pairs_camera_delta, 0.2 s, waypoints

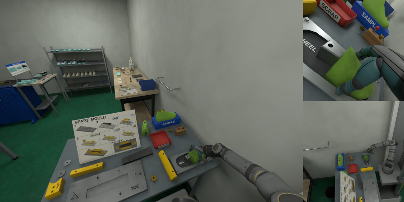R 303 381 706, -11 88 47, -33 -48 82, 76, tips 13 -5 104, 18 83 105, 4 84 105. Base. Camera 722, 0 -86 -51

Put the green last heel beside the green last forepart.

position x=+0 y=+0 z=+0 grip=+4 thumb thumb_x=+0 thumb_y=-3 thumb_z=+0 index index_x=+0 index_y=+1 index_z=+0 middle middle_x=+0 middle_y=+2 middle_z=+0 | base forward=+0 left=+0 turn_left=+0.0
